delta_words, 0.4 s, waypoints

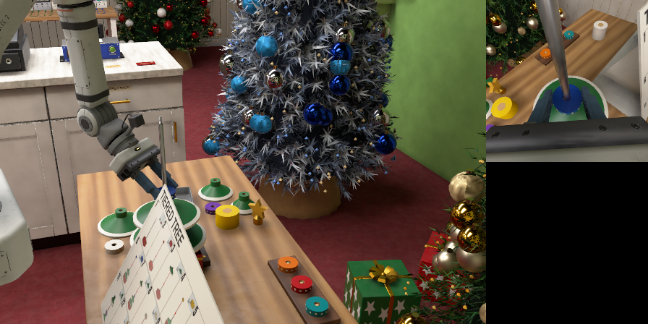R -172 518 988, 69 64 -34, -45 1 -89, 44. Camera 1429, 0 41 91, 100 0 0

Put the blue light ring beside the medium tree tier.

R up 74 near 1 tipaway 0 close 9
